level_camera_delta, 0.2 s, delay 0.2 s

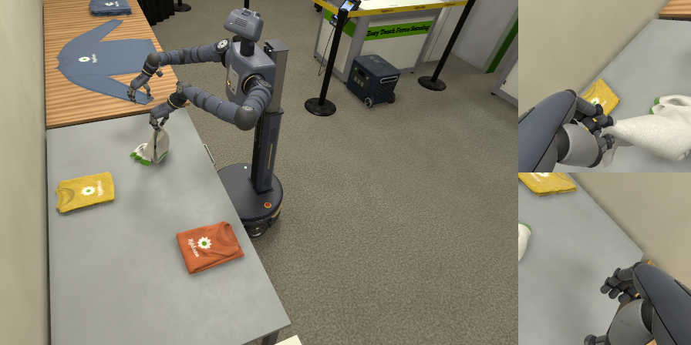R -545 1059 1608, 0 100 0, -81 0 -58, 59, tips 15 10 125, 21 84 126, 4 84 125, -13 85 121, -27 87 109. L -368 973 1271, -8 100 -3, 98 9 19, 0, tips 17 -47 121, 26 -57 125, 4 -56 125, -12 -51 122, -28 -52 109. Base. Camera 2026, 6 69 72, 100 -8 0

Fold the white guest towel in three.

R500500500500500500501t500500500m500500500r500500500l500500500 L500500500t501478488i494518492m500508496r500500500l500500500 B500500500
